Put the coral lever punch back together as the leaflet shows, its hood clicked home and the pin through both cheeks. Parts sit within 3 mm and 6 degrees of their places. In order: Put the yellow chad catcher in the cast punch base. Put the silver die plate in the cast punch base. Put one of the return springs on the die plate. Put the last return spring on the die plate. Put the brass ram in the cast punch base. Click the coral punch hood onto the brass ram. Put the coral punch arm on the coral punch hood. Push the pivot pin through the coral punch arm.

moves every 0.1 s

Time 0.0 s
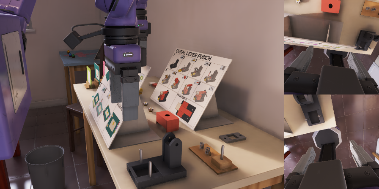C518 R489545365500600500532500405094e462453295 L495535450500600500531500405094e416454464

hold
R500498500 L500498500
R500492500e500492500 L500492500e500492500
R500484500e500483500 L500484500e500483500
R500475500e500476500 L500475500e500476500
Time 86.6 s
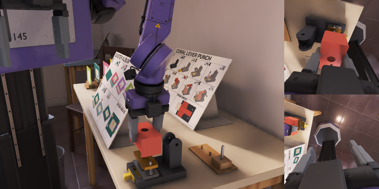C518 R454518353500600500437500422094e380426339 L500574391493598519407500464053e514454431

L500500500
L500501500
L501506500501500500500
L501512501
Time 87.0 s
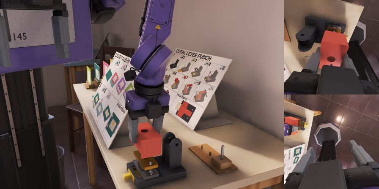C518 R454518353500600500437500422094e380426339 L500575391493598519407500464053e514455431

L501517501
L501519500
L500517500
L500515500500500499500
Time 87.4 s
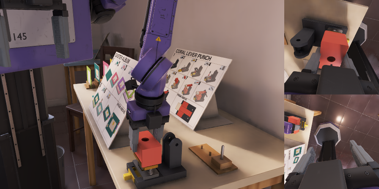C518 R454518353500600500437500422094e380426339 L501582391493598520407500464053e514459428

L500514500
L500515500
L500515500
L500514500
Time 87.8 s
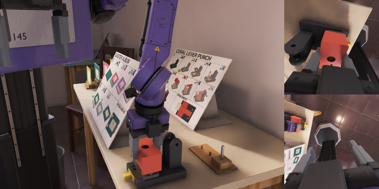C518 R454518353500600500437500422094e380426339 L501587391494598520407501464053e514463425

L500511500
L500507500
hold
L499502501
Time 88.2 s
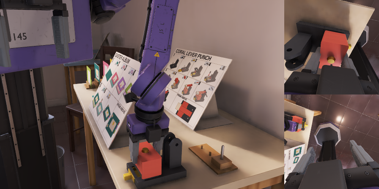C518 R454518353500600500437500422094e380426339 L501590391494598520407501464053e514465424

L500502501e503503502
L500503501
L500504500
L500505500
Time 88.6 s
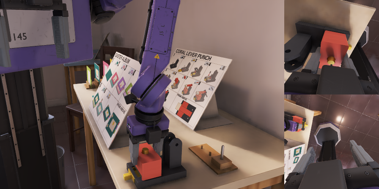C518 R454518353500600500437500422094e380426339 L501591391494598520407501464053e515466424

L500505500
L500505500
hold
hold
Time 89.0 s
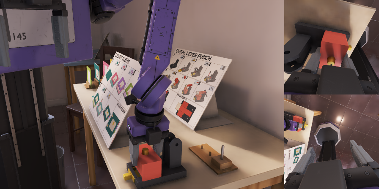C518 R454518354500600500437500422094e380426339 L501591391493598520407501464053e515467424

L500501500
L500498500
hold
hold
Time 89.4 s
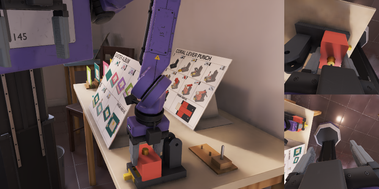C518 R454518353500600500437500422094e380426339 L501591391493598520407501464053e515466424

hold
L499499500500500500500
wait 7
L500500500500500500514
L500500500500500500509
